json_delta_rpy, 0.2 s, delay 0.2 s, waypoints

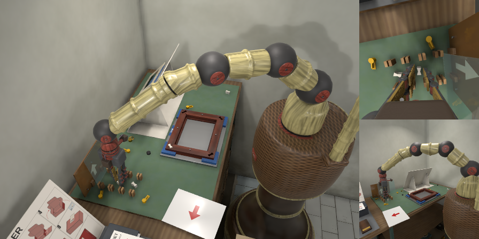R 800 124 36, 1 0 -100, 88 -48 1, 24. Base. Camera 576 845 1035, -3 -72 -69, -100 7 -3

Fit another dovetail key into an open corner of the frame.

{"arm": {"position": {"x": -0.1, "y": 0.4, "z": -0.4}, "grip": 0.00}, "base": {"forward": 0.0, "left": -0.1, "turn_left": 0.0}}
